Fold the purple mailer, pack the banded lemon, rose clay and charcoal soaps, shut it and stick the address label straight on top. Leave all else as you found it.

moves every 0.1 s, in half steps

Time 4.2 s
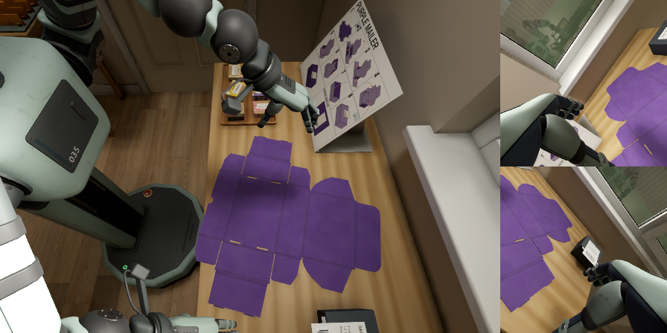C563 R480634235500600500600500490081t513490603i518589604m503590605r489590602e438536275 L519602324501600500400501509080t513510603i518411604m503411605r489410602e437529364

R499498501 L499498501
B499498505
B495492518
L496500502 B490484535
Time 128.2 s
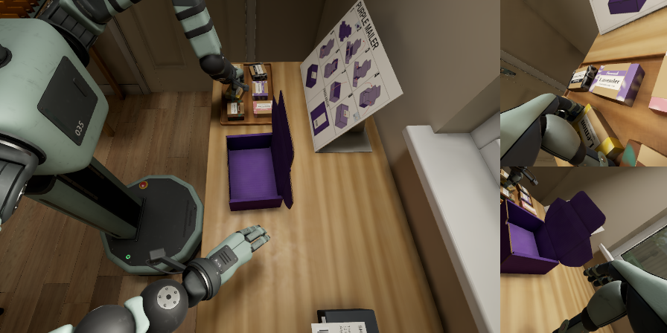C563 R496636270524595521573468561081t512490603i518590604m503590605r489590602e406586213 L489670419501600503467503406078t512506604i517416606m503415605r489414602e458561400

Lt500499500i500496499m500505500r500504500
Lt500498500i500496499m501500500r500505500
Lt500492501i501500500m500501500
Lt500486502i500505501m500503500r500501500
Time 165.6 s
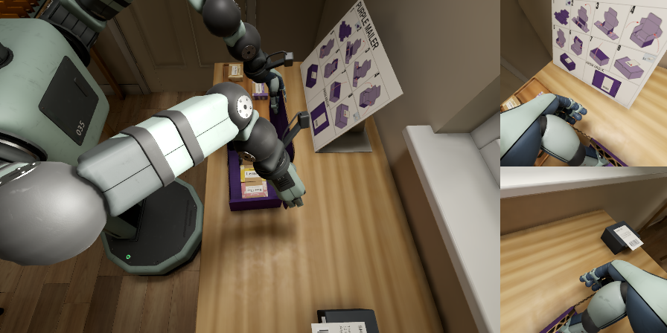C563 R524627304521583551540541418058t512505605i517576608m503576605r490579602e454556265 L520627361529583452472460413061t512497605i517423606m503423605r490421602e454555401

R484500499502530521500t504542489i500482499m500487498r500494500 L486498500495470520500t502483499i500510500m500506499r500503500e497484451
R484500499508530524500t504527492i500482496r500494500e507494542 L484498499491470522500t502481499i500511500m500506500e497490462
R487498499513528524500t503511495i500492496m500498499r499495500 L486498500484472520500t502486498i500509499m500505499r499503500e502502486
R489498498520526522500t501492502i500506499m500504501r499497500 L489498500477474519500t502496500i500502500m500502500
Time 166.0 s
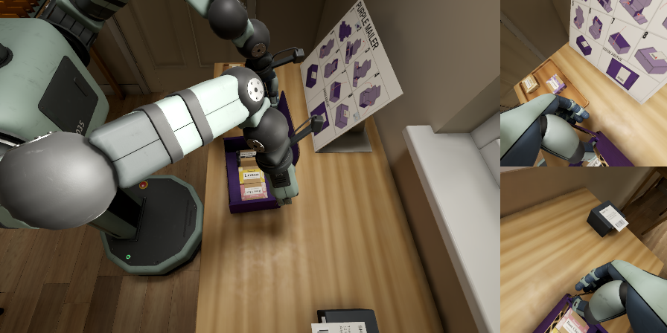C563 R522627305518584552515550415013t512534600i517555605m503564604r491576602e455555272 L518627361526584452497451413038t511482604i517434605m503429605r491423602e453552395

R491498497526520519500t501476504i501516500m500508501r499498500e502508489 L489498500469478515500t502504500i500497500m500499500
R491496497530512515500t500472504i501517501m500509502r499499500e498506476 L490498499466486510500t502507501i500495501
R490494502533508512500t500477502m500506501 L490496499465490505500i500496500m500498500
R490494502538508509500t500488500i500505500 L493494499462492503500t503508501i500496500m500498501
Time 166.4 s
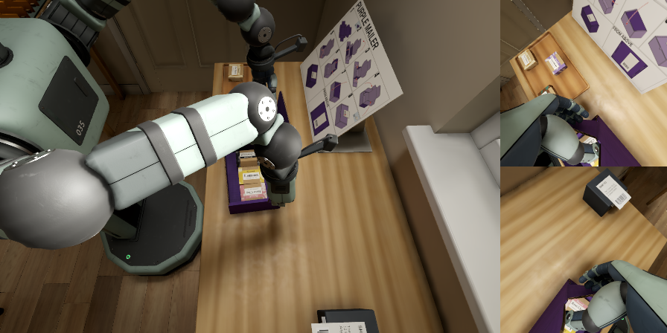C563 R520626304515573567500567426052t512508605i518573606m503573605r490577602e454557266 L516626360526573437511433427043t510486605i517430606m503428605r490423602e454555406

R493494502540506507500t500496500r499497501 L494494497460494501500t502509500i500496499m500498500
R494496500538504509500r499496501 L496496499459496503500t502508500i500496500
R497496500538504509500r499495501 L497496500459496503500t502507500m500499500r499504501
R497496500539502512500 L497496500461498504500t502505499i500499500r499505501
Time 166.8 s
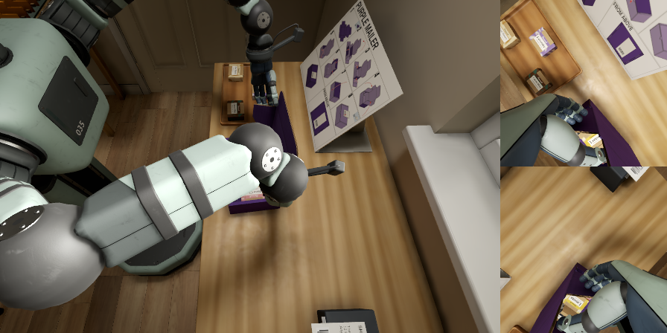C563 R520625305515553584493585448057t512504605i518574606m503574605r489578602e453563255 L516625360528553420515415449055t512494605i517426606m503426605r490422602e452562421

R497496497539500512500r499494500 L496496502461498504500r499506501
R497496497537498510500 L497496503461500504500
R497498497537498510500 L497498503459502506500t501502500m500499500r500506500
R499498499537498513500r500496500 L499498501459504506500
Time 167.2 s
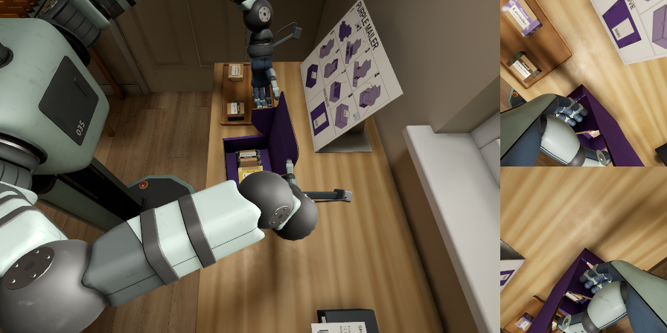C563 R520624305511529595486595473057t512504605i518574606m503574605r489574602e453570248 L516624360526529408518405475058t513497604i517426605m503426605r490424602e449571432

R500500497537496513500i500501500m500501500 L499500501462504505500i500499500
R500500497537494513500r500499500 L499500504462506505500t501500500r499504500
R499498499529494508500r501503500 L499498504470504505500t500499500
R496498502516498504500m500497500 L499498501483502503500t499498500
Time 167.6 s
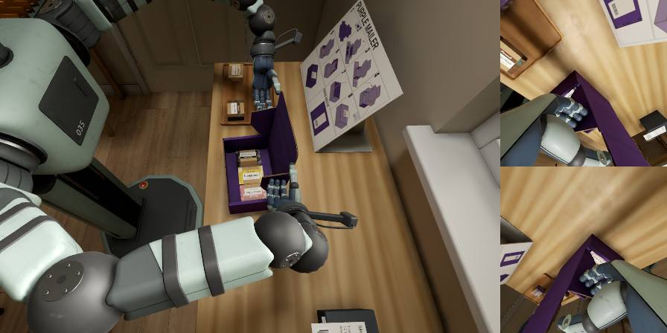C563 R520623304506505600479598496059t512504605i518575606m504577605r489572602e454578247 L516623361522506403521402499061t513498604i518425605m503423605r489428602e448580438

Lm500502500r500500501
Lm500503500r500497500
Rm499497500r500501500 Lr501497500
Lr501497500
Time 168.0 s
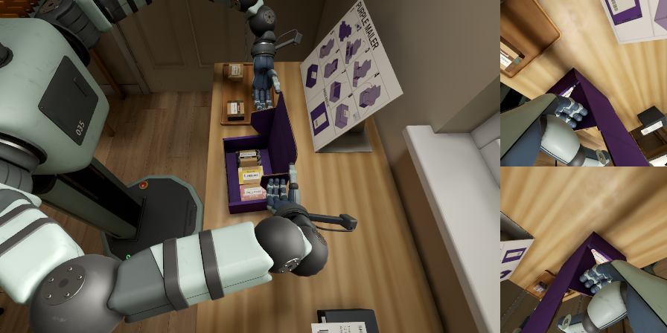C563 R520623304506503600478598498058t512504605i518575606m504575605r490575602e454578247 L516623361521503402522402501059t512497604i518425605m503424605r489426602e448581438

R499498499 L497500500t500497500i500501500r501500500
R502496474 L495500517m500501500r500501500
R505494445m500498500 L491500541t501491500i500504500m500502500r500503500
R508492439 L489498553t501481499i500510500m500505500
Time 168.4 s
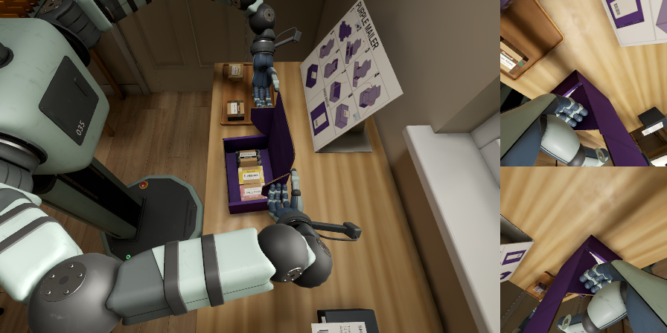C563 R521623298506503600478598498057t512504605i518575606m503574605r490575602e454577247 L515623365521504402522402501054t513493604i517427605m503426605r490426602e446580440

R510492452m501501500 L487498551t501476497i500514499m500508499r499504500
R509492473497498497500 L487500543501500499500t501480496i500513498m500509499
R511494488496496496500t500499500m500502500 L487500532t499510501i500498500m500503500r500504500
R511492497493492493500 L485500522503498494500i500493501m500499501r500502500
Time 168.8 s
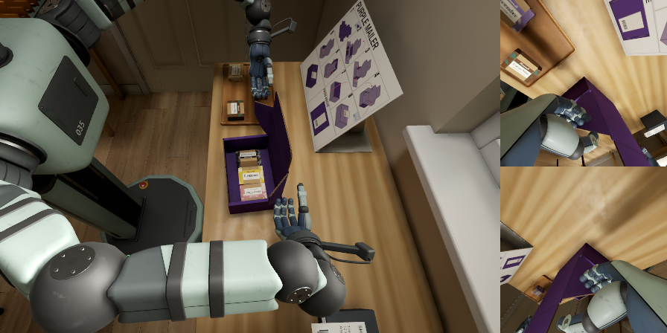C563 R523621291505505600480598496058t512504605i518575606m504574605r490575602e455576250 L513623374521504402521402501023t514473602i517440604m503434604r489430602e442580444

R510492498490490488500r500501500 L484500517504496493500t499512502i500497501m500502501r500505500
R510490498487486482500 L483500515508496488500t500506500i500499500m500500501r500502500
R508490497485484481500t500499500i500501500m500501500 L482502513511494486500t500501500i500501500m500501500r500502500
R510490498482480478500 L482502510512492481500
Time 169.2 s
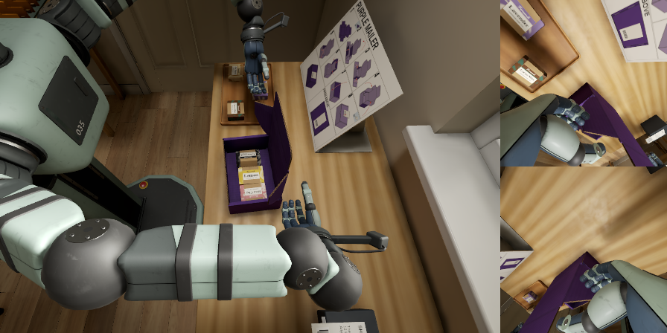C563 R526620291496514599491599486059t512503605i518575606m503575605r490576602e457573256 L510623378525507404513401496040t512487604i517435605m503434605r489434602e437579448

R510490498479480475500t500499500i500501500m500501500r500501500 L483502509512492478500t500499500i500501500m500501500r500501500
R508490500479478475500 L483502509515492475500t500496500i500502500m500501500r500501500
R508490500479478475500t500499500i500501500m500501500 L482504508515490475500t500499500i500501500
R506490500479478472500 L483504506515490475500t500498500i500501500m500501500r500502500
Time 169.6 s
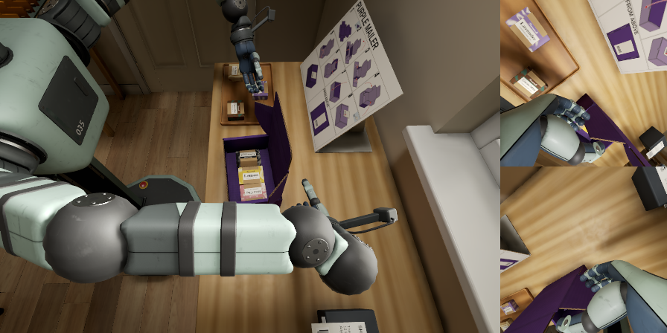C563 R528619290484530594512595471061t512503605i518576606m503576605r490577602e458569262 L507624380533512406497401487037t513485604i517436605m503435605r489435602e430580453

R506490500479478472500t500499500i500501500m500501500r500501500 L485504505516490474500t501492499i500505499m500503499r500503500
R506490500478478474500 L485504505516490474500t500498500i500502500m500502500
R506492500479478475500t500499500i500501500m500501500r500501500 L486504503516490474500t500496500i500503500m500502500r500502500
R506490500479478472500 L486504503516490474500t499502501i500499501m500500501
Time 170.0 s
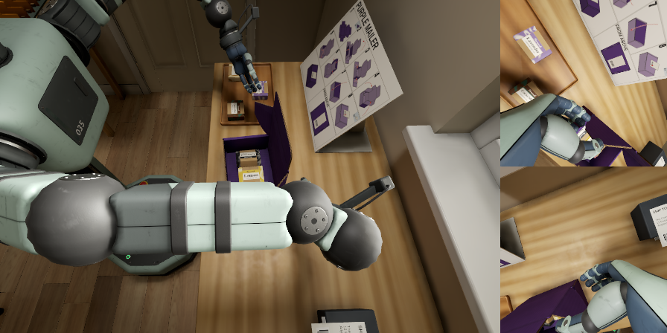C563 R530617290477548584535585461063t512502605i518577606m503577605r490578602e457563265 L505626381543515411480405474030t513481604i517439605m503437605r489437602e425581457

R504490501481478474500t500499500i500501500r500501500 L486504503516490474500t499500500i500501500r500502500
R504488501478478474500 L487504502516490474500t500493499i500504500m500503500
R504490501478478474500 L487504502516490474500t500499500i500501500
R503490500478478474500 L489506500516490474500t500501500
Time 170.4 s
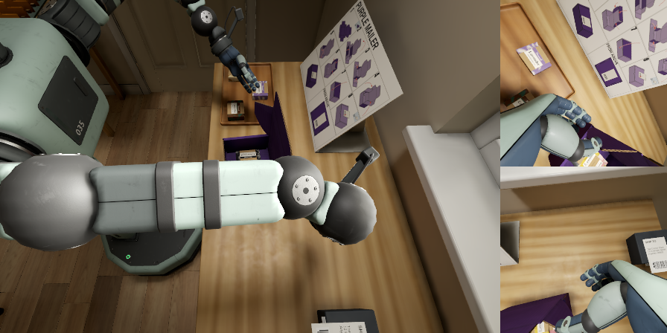C563 R532616290475565571557570456064t512501605i518578606m503577605r490578602e455557267 L503627382552516416465414462025t513478604i517441605m504439605r489439602e421582458

R503490500481478474500 L489506500518488473500t500502501i501500500r500501500
R504490501481478474500 L490504499518488473500i500501500m500501500
R504490501479478475500 L490504499518490473500m500501500r500501500
R503488503478478474500 L491504495515490473500t500497500i500502500m500501500r500502500e511522500
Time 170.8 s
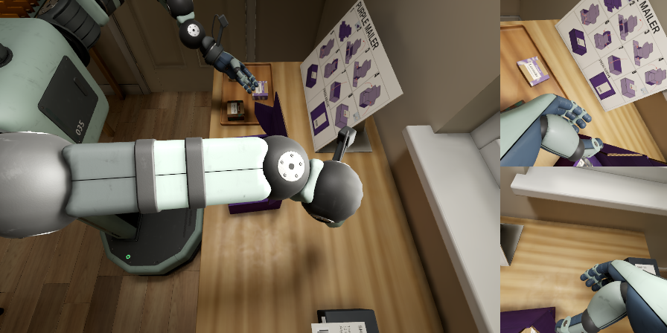C563 R533614290478580556575551458064t512501605i518578606m503577605r490578602e451551269 L501628382561516423453428448026t512480605i518441605m504441605r489440602e421585459

R503486506478478474500 L491504492515490473500t500498500m500501500
R503484508479478472500 L492502482516490474500t500497500r500503500
R503486511481478474500 L494502475516490474500t501493498i500504499m500502499r500503500
R502488510484482479500 L493502472512492478500t500498500i500502500m500502500
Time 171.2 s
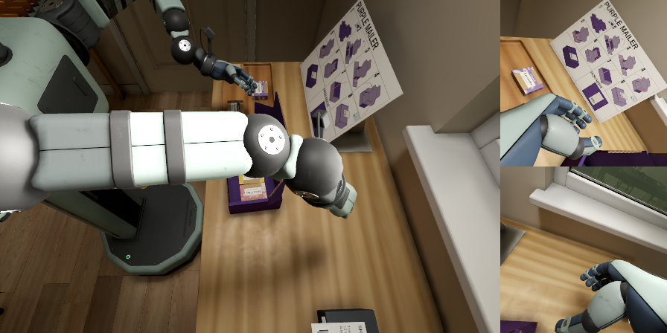C563 R535612291487591540589528465064t512501605i518578606m503577605r490578602e447545271 L500629379569511429445445437021t513476605i518444605m504442605r489443602e425589457

R502492510488488486500 L495502479508494486500t500496499i500502500m500501500
R500494508491492489500 L495498479505496489500t500491498i500505499m500502500
R499494507493492490500 L495494473504498487500t500502500i500501500
R499492507493490490500 L495498482504496490500i500499500m500502500
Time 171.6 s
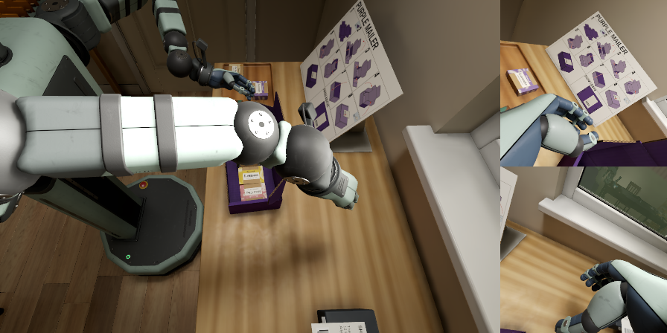C563 R535611293492595531594518471064t512501605i518578606m503577605r490578602e446543273 L500629375573508432442453433011t513470603i518448605m504444605r489444602e431596454

R499494504496494493500 L497502494504496496500e530512479
L499500501e526478484
Re504506498 Le528456482
R497500500500500500500 Le528448479
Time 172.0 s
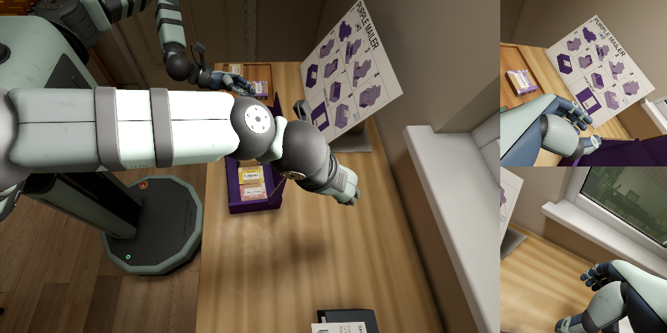C563 R536610294494595529595514473064t512501605i518578606m503577605r490578602e446541273 L500630374574508433443455431018t513476604i518445605m504445605r489444602e437593450

L497500497e529444475
R499498499 Le527444468
Le527440462
L494500500500498500500e528438455
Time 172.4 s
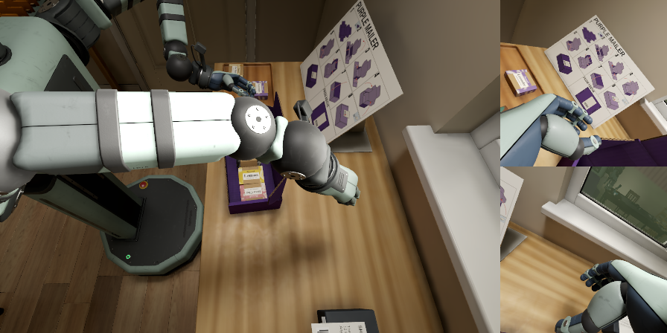C563 R536610294494596529595514473064t512501605i518578606m503577605r490578602e445542273 L500629374574508433442456431018t513476604i518445605m504445605r489444602e442581444

Le530440448
Le529440443
L496502499e528440435
Le526444428
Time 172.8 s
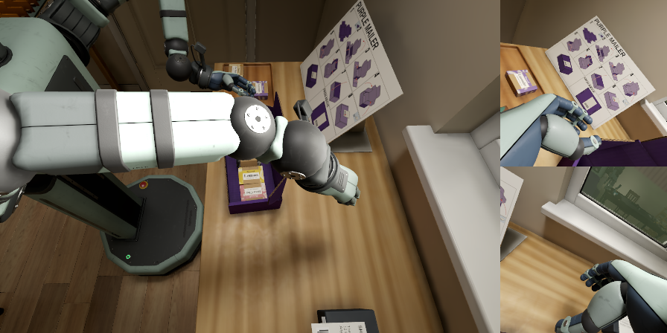C563 R536610294494596529595514473064t512501605i518578606m503577605r490578602e445542273 L500629374574508433443455431018t513476604i518445605m504445605r489444602e448568432

Le522448424
L494500500e519452419
Le516458416
Le512462415
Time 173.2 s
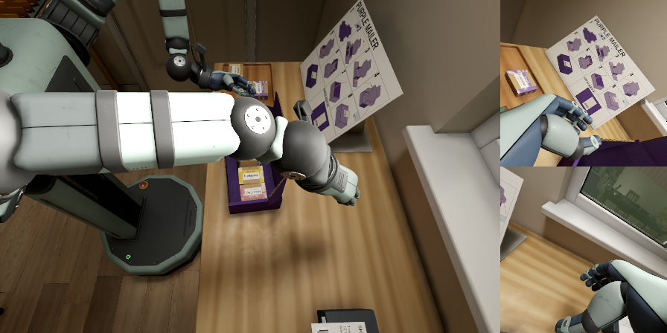C563 R536610294494596529595514473064t512501605i518578606m503577605r490578602e445542273 L500629374574508433443455431018t513476604i518445605m504445605r489444602e452557415

Lr500501500e506470415
R499494507494494492500 L494504486507496493500t500499500r500502500e518492379
R501488520485484481500 L490506464512492484500t500493498i500503499m500502499r500503500e522518372
R504484528479478475500 L487506441515492478500t500499500i500501500m500502500r500502500e525542409
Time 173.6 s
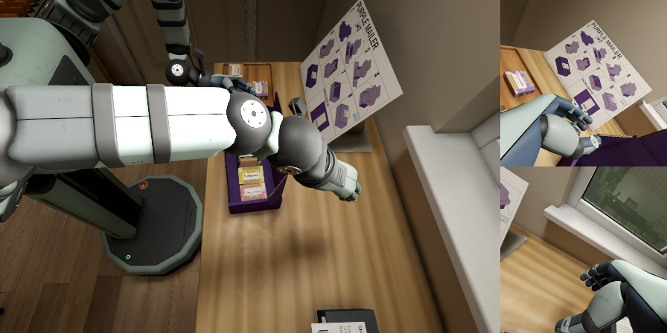C563 R536609295499597524597507478064t512501605i518578606m503577605r490578602e444541274 L500630370576506435442462428016t513475604i518446605m504446605r490446602e455554391

R504484534479478475500 L485506431515490475500t500498500m500501500e525554447
R503484541479478475500 L487504430516490474500t501488496i499507498m500503499e524560460
R503484547478478474500 L488504423516490474500t500503501i500499501m500499501e521562463
R503486549481478477500 L488504423513490477500t500502502i500501501m500502501r500502500e519560477
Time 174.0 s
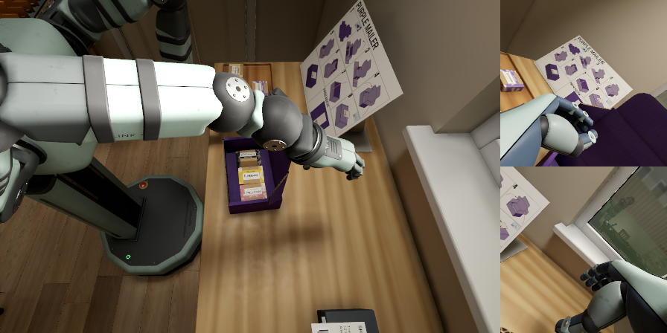C563 R538606303514599509599487494064t512501605i518578606m503577605r490578602e442538281 L497631355581499441442481421006t513467602i517450604m504448604r490447602e459566380

R503486552484482479500 L489502427511492480500t500500501i500499500m500501500r500503500e518558490
R503490552488488483500 L497502436511494483500t500502501i500501500m500501500r500501500e516552504
R502494554493492490500 L504500446508496486500t500498500i500503500m500503500r500503500e516552526
R498500561497494494500 L518496454505496489500t500498500m500504500r500503500e514546529
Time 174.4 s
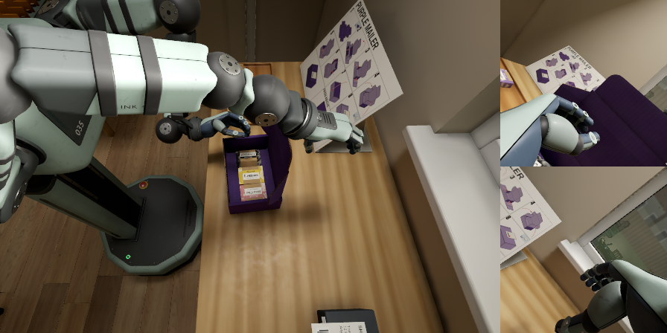C563 R540604314525597502597475506064t512501605i518578606m503577605r490578602e441537288 L497631341583493445445495417010t513472604i518449605m504449605r490449602e463577380

R494504568499498499500 L534494464505498491500t500495499m500501500r500504500e509534517
R487508578 L550494465504500493500t501484494i500508497m500504498r500504500
R481512584 L563492468501500496500t499500500i500502500m500502500r500502500
R485510563 L549492480501500499500t499500502i500503501m500504501r500504500
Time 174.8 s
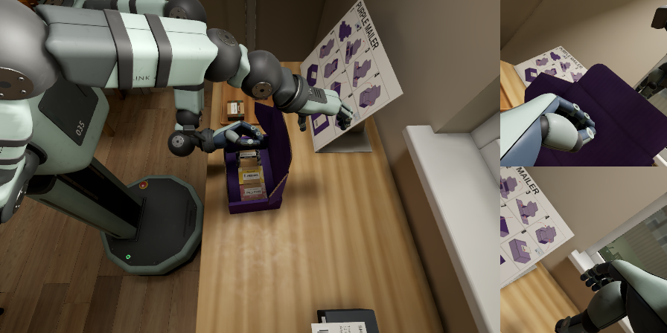C563 R538606330525597502596475507064t512501605i518578606m503577605r490578602e442539299 L507630333584490447446499416000t513463602i518454604m504453604r490454602e464584383

R491504527 L521496492t500503502i500502501m500503501r500504500
Lt500498501i500505500m500505500
Lt501489496i499507497m500504498
Lt503475488i499515493m500507496
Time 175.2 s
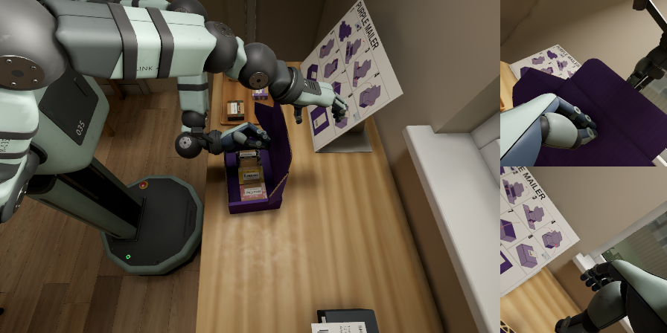C563 R537606333525597502596474507064t512501605i518578606m503577605r490578602e442540301 L510630332584490446446500416000t512465604i518457606m504457605r489458602e464585384

Lt506465478i498522488m501510494
R501500501 L500498503t505474485i500517492m501508496
R506500503 L504498504t504484492i502512495m501504498 B497499500
R510498504 L510498504t503495497i501505498m501502499 B494498500
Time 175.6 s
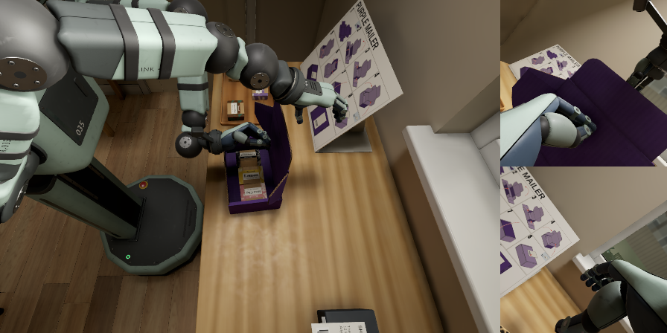C563 R538607333525597502596475507064t512501605i518578606m503577605r490578602e442540301 L511630333584490446446500416000t511458602i518459605m503458605r489458602e464584384

R513496504 L513498504t501503500i500500501m499500500 B491497500
R514496505 L516498504 B489497500
R516500507 L519498507t500502500 B488497500
R516498507 L516498507 B490497500
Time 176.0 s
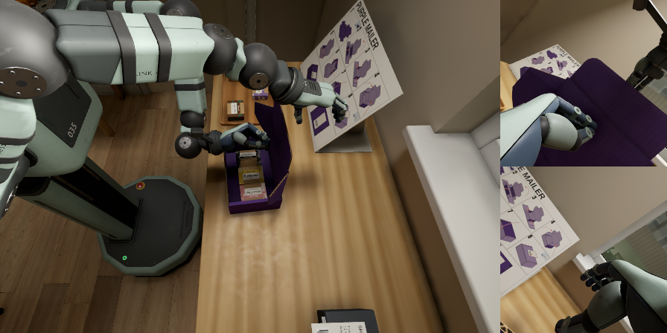C563 R537606333525597502596474507064t512501605i518578606m503577605r490578602e440543301 L510629332584490446446500416000t511462602i519457606m502458605r489458602e460585385

R510500504 L509500505m501500500 B494498500
R504500501
hold
hold
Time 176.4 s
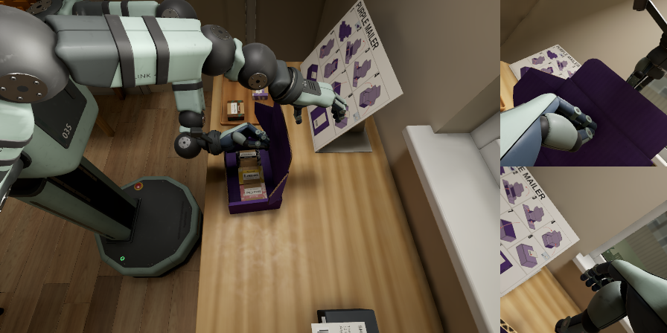C563 R537606333525597502596475507064t512501605i518578606m503577605r490578602e439544301 L510630332584490446446500416000t511462602i519457606m503457605r489458602e459586385

R497498500
L496496499
hold
hold
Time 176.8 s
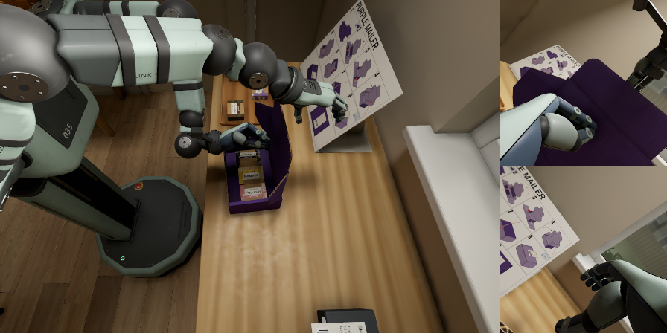C563 R537606333525597502596474507064t512501605i518578606m503577605r490578602e439544301 L510629332584490446446500416000t511462602i519457606m503457605r489458602e459586385

hold
R470498497500496500500
R443498493501494499500 L497498500
R429498491 L493496499500498500500
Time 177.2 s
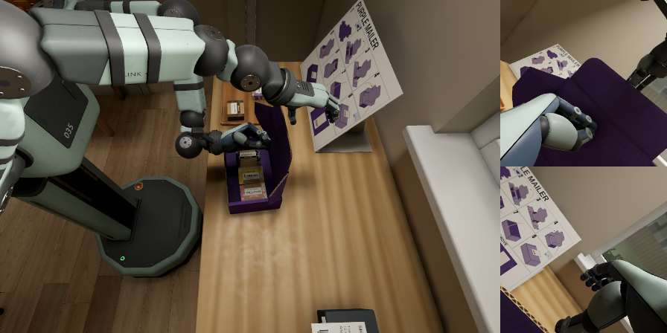C563 R532607333526597502596474509064t512501605i518578606m503577605r490578602e436540299 L510630332584490446446500416000t511462602i519457606m503457605r489458602e459586385

R430500489500498500500 L491496497500496500500
R433504492 L494498497500496500500
R436510492 L496500499500496500500
R436520492
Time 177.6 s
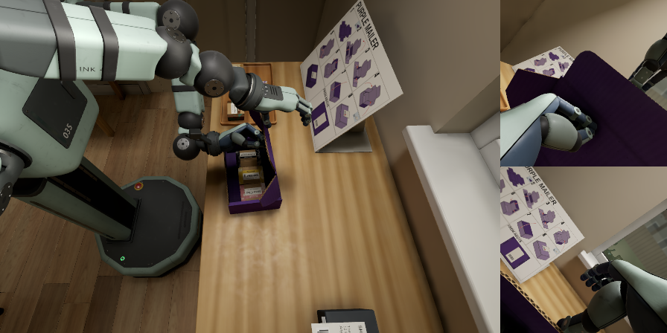C563 R518607331526596503596474510063t512502605i518578606m503577605r490578602e428533296 L509629332585491449448500414000t511462602i519458605m503457605r489458602e459587385

R442528492t501498499
R450544494t501495499 Lt501500500i501498501
R463554495t501491499 L499498501
R476552496t500489499 L478508515500506508500t500500499
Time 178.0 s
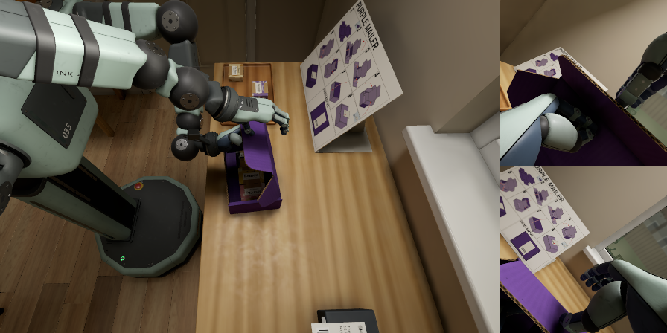C563 R509615330526596503596474510057t513508605i518578606m503577605r490578602e426531296 L508630332585491449449500414000t511463602i519460605m503458605r489458602e459587385

R487540499t500488499 L449518531499512518500
R493526502t500490499 L426528543498516526500
R496520502t499498500m500498500r500498500 L421530546498516528500
R497522500t500503501m500499501 L436524536499514521500
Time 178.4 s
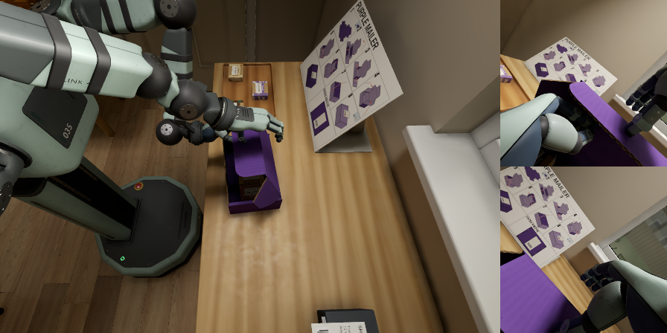C563 R507620330526597503596474510067t512498604i518578606m503577605r490578602e428533297 L495636339580504440441490420000t511463602i519457606m503458605r489458602e458580390

R499526499t501513501i500496500m500497500r500495500 L460514522500508514500
R501528499t502526499i499488500m500494500 L475510512502506510500
R503528500t502529497i499485500m500492499r500496500 L482508510500504508500i499501499
R503526500t503536490i500479497m500487498r500497500 L485504508
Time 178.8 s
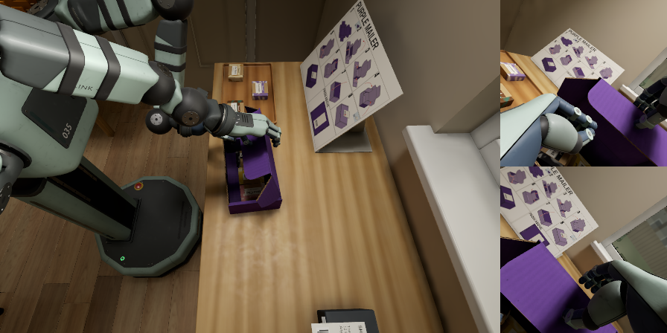C563 R507625330525597503596474510037t512520604i517567606m503571605r490573602e430535298 L489638343576511436438485423000t511463602i519457606m503458605r489458602e457576392

R504522501t500491500i501500499m500497500r500495500 L490502505500502503500t499499501i499501500
R504522501t500481502i501503500m500500501 L492502503m500501500
R504524501t499475503i500506500 L493502504500502503500
Rt500482500
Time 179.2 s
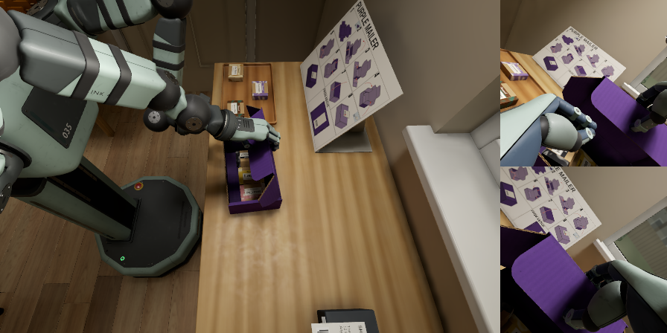C563 R508629330526597503596474510044t512511604i518568605m503567605r490569602e433537300 L487639344575512435437484424000t511463603i519457606m503458605r489458602e457575392

R501506499i500501500 L497500500
Ri500499500
Rt500499500
Rt500503501 Li500502499
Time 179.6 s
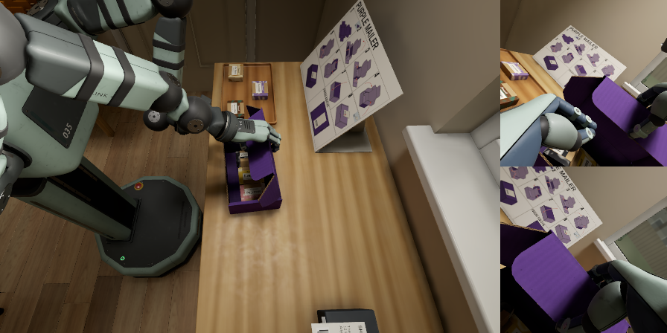C563 R508630330526597503596474510054t513501604i518568605m503568605r490569602e433538300 L487639344575513435437484424000t511463603i519457606m503458605r489458602e457575392

Rt500505501
Rt500506501
Rt500507500
Rt500503500i500499500m500499500r500499500
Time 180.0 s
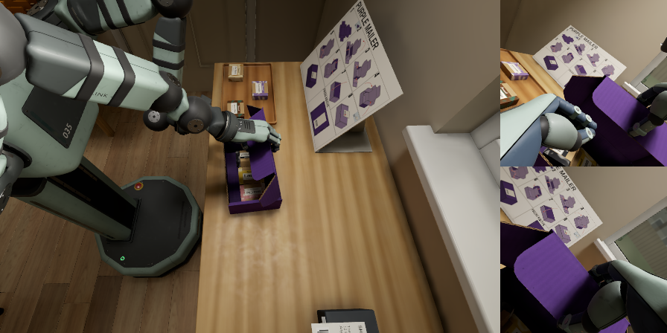C563 R508630330526597503596474510050t513506605i518568605m503568605r490569602e433538300 L487639344575513435437484424000t511463603i519457605m503458605r489458602e457575392

Rt500507500i500495500m500497499r500495500 L499498507501502501500
R497498500t500507500i500494500m500496499r500493500 L504498528509506508500
R497496500t500505500i500497500m500498500r500496500 L507498548513510515500
R494494500t500501500i500501500m500501501r500501500 L509498558516512518500t500502500i499500500m500499500r500498500
